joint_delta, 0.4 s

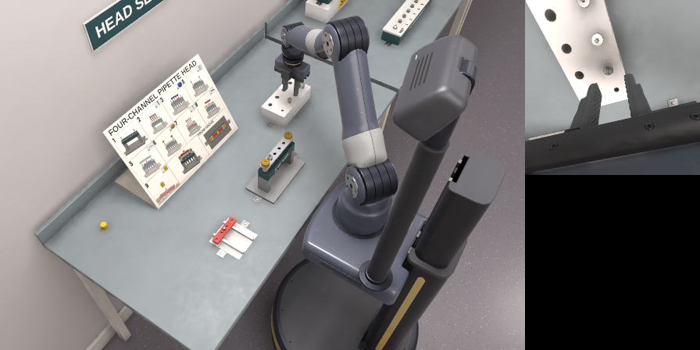R joints 35 44 73 0 62 -125, 483 -299 129, 0 0 -100, -100 1 0, 32. Torso joints 549. Base. Camera -111 793 1262, 33 -51 -79, -84 -55 1

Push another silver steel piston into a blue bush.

R504514490499493497500 B500500500
